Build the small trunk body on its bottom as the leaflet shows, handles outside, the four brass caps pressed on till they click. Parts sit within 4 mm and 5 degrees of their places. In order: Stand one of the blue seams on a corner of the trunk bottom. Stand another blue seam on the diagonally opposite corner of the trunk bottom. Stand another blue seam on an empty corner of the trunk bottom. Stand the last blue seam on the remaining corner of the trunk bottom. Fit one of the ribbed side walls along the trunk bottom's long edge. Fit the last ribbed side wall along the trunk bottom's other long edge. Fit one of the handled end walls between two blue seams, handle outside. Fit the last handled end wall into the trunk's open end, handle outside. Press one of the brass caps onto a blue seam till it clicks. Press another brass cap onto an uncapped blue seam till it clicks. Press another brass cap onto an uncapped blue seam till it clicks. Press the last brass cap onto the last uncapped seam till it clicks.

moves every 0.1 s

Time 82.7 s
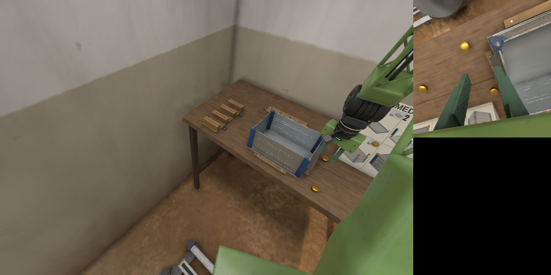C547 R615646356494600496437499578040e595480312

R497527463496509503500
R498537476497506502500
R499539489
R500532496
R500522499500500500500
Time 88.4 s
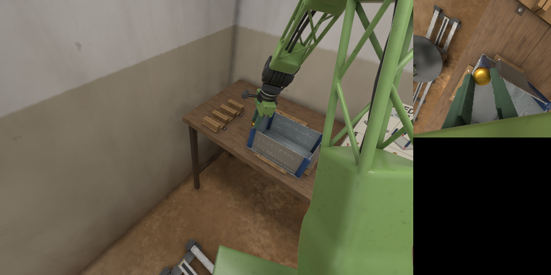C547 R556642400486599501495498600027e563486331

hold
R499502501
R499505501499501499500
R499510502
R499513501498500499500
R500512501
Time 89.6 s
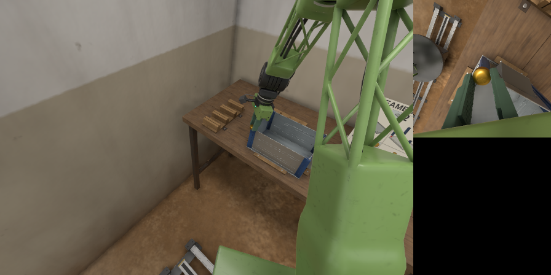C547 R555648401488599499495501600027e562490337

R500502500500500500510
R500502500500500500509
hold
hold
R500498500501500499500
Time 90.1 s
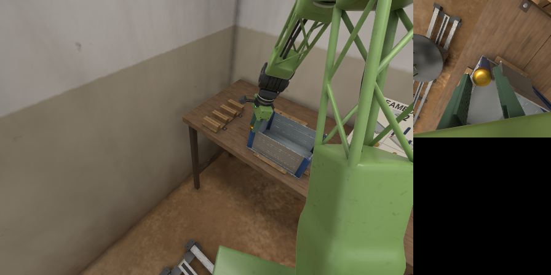C547 R555649401488599499495501600036e562490337

R500497500501500497500
R500496500500500495500
R500495500500500493500
R500494500500500492500
R500495500500500494500
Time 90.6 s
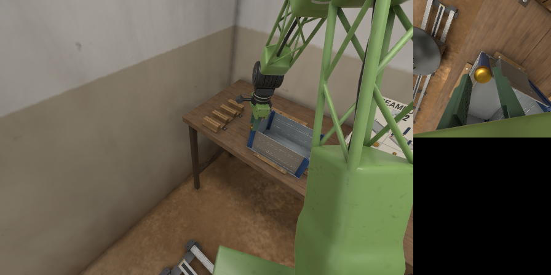C547 R555646401499600500495500600036e559488335

R501498501500500497500
hold
hold
hold
R500500500500500500464
hold
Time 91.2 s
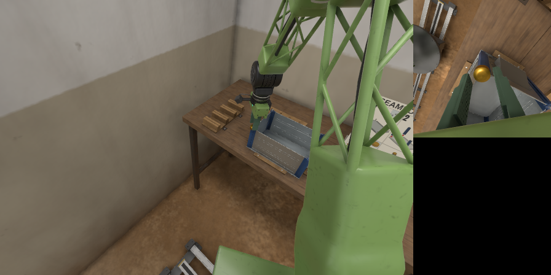C547 R555646401500600500495500600035e558488335

hold
hold
hold
hold
hold
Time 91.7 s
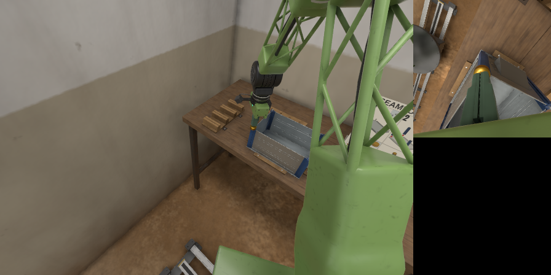C547 R555646401500600500495500600000e558488335

R500504500
R500509500
R500512500
R500513500
R500516500
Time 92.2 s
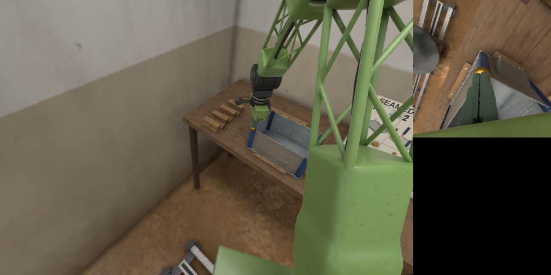C547 R555648402500600500495500600000e558489337

R500518500
R500519500
hold
R500515500
R500510500
R500502500
R500495500
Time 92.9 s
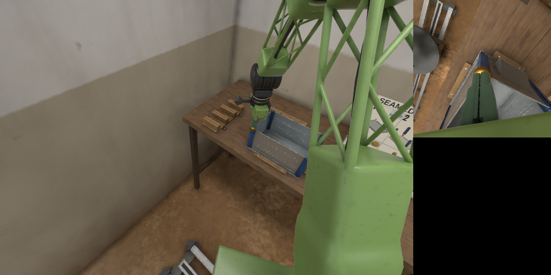C547 R555648401500600500495500600000e558489336

R500491500
R500490499
R500495500
hold
hold
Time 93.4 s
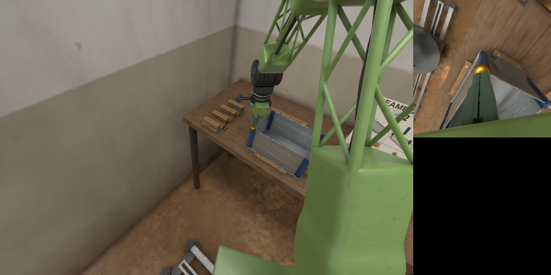C547 R555644401500600500495500600000e558488334

hold
R504494499500501500540
R510490497501503500500
R526491493501507501500
R542497491501511502500
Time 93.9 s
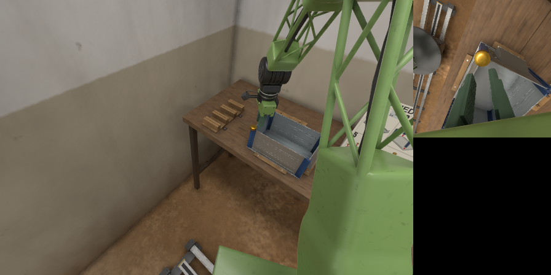C547 R563641399499600501503499600030e561486330

R552499489501514502500
R554499487501514501500
R554499487501514501500
R555500488501515502500
R554499488501515502500
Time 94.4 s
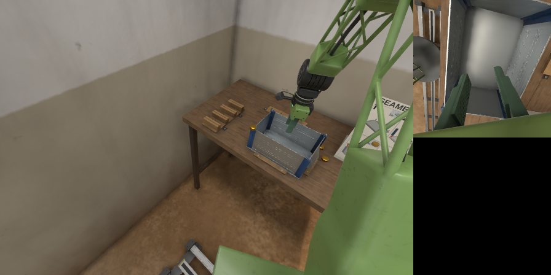C547 R592641393496600503529498596040e578484326

R555499487501515502500
R554499487501514502500
R554500487501514502500
R554500488500515502500
R554501488500515502500
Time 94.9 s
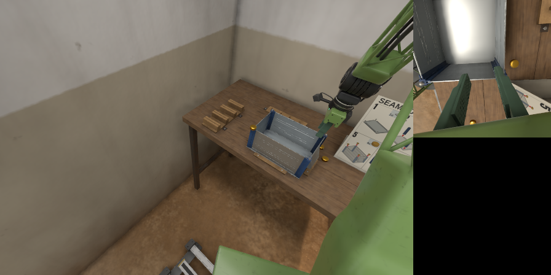C547 R622640386492600506554499584040e595484321

R552508488500514502500
R547518489500512502500
R532534493500508501500
R517546497500504500500
R505547499
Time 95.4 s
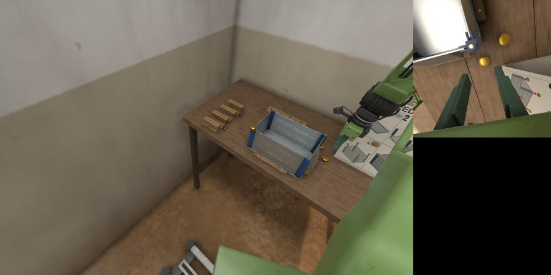C547 R639657383491599508567501574040e613492326

R501540499
R500527499
R500517501
R500507500
R500502500
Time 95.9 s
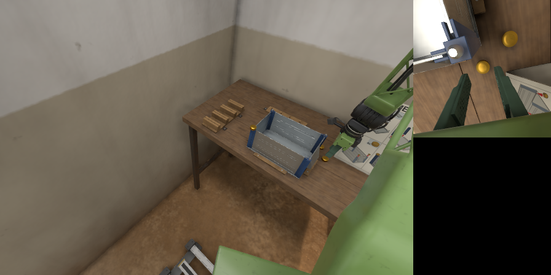C547 R639667382491599508567500574040e618500335

hold
hold
R500506500
R499514500
R499523500
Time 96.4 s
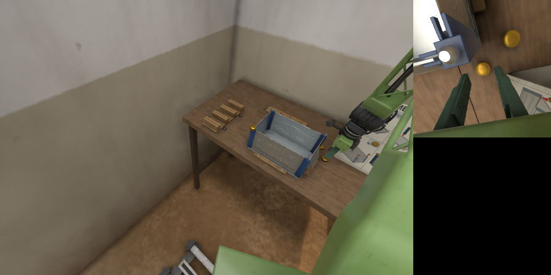C547 R639671382491599508567500574040e620502337

R500527500
R501522500
R500514500
R499506500
hold
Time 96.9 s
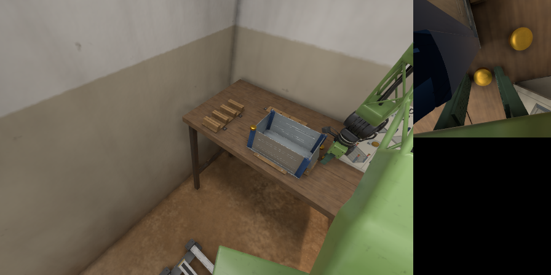C547 R639680382491599508567500574040e624508344

hold
hold
R501500500500501500460
hold
R500500500
hold
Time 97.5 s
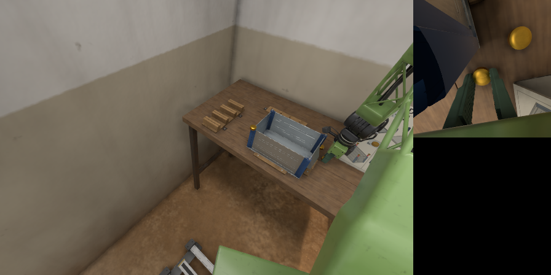C547 R639680382491599508567500574026e624508344

hold
hold
R500496500
R500488500
R500475500
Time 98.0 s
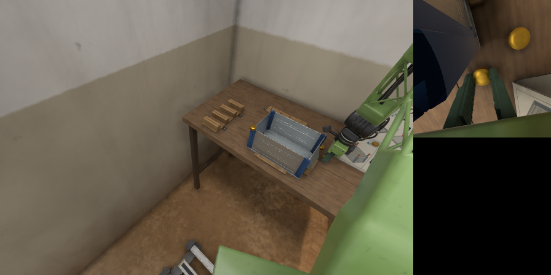C547 R639677382491599508567500574025e623507342

R500461500
R500451500
R499446500
R495446504500502500500
R488449511500505500500
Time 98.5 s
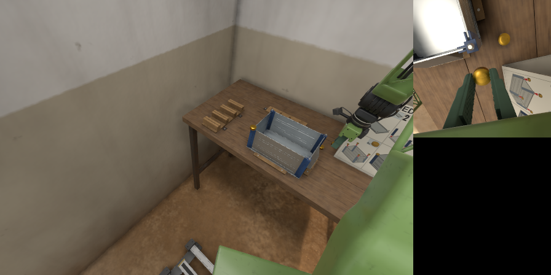C547 R639655383491599508568500574025e611491326

R477461521500509500500
R468477531500513500500
R462491537500515500500
R459498538500516500500
R458501538500517500500
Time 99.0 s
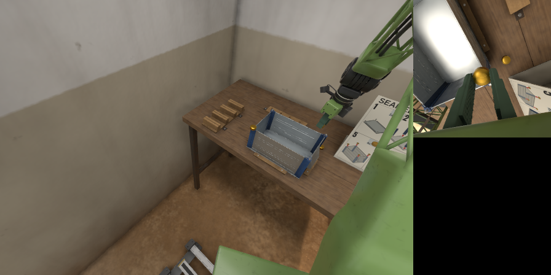C547 R621640399494599509584500555025e596487326

R459501539500517500500
R460501539500517500500
R459501538501517501500
R459501538501517501500
R459500538501517500500
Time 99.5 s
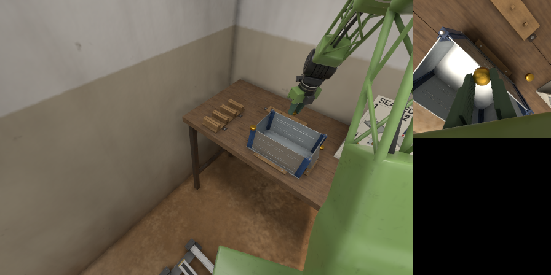C547 R599641419497599511597500526025e583492338

R462501535501515500500
R468502530501513500500
R478503522501510501500
R487507512501505501500
R495508504
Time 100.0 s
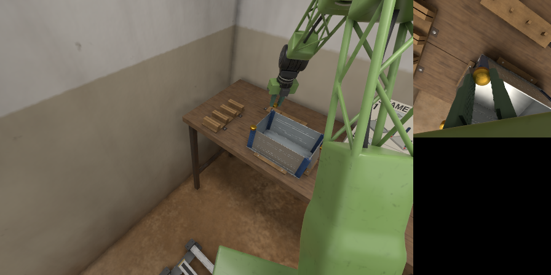C547 R584642433499599512600500505025e574496346

R499504501500501500500
hold
hold
hold
R500506499
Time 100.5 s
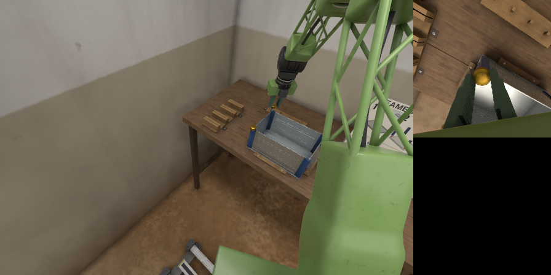C547 R584643433499599512600500504025e574497347

R500511499
R500513500
R500510500
R500506500
hold
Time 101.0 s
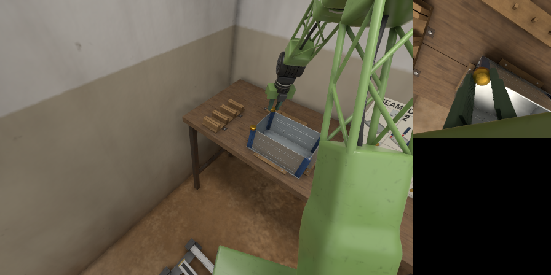C547 R584648433499599512600500504025e575499349

hold
hold
R501502500500500500511
hold
hold
hold
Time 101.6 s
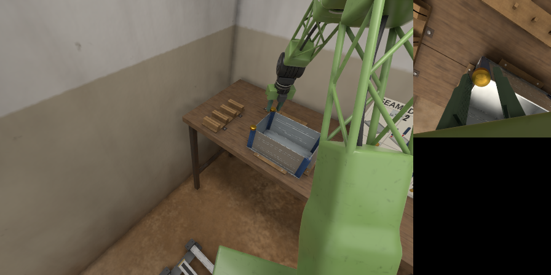C547 R584649433499599512600500504036e575499350

R500498500499500500500
R500497500497500500500
R500495500495500500500
R499494500493500500500
R499494499493500499500
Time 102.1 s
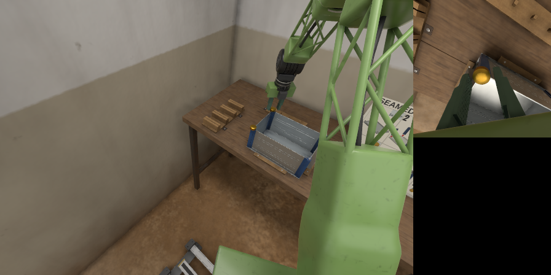C547 R584647433499600507600500504036e574500351

R500495499495500499500
R500497500497500500500
hold
hold
hold
